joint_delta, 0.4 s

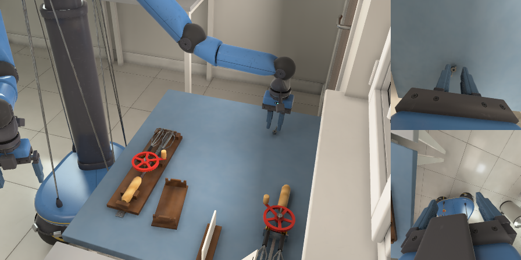R joints -11 29 80 0 -109 11, 588 -112 859, 0 0 -100, 0 -100 0, 94. L joints 54 41 48 0 -90 96, 420 690 805, 0 -1 -100, -49 -87 1, 26. Torso joints 652. Camera 1436 212 1631, -77 15 -61, 19 98 0

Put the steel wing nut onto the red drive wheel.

L503511475498519496500
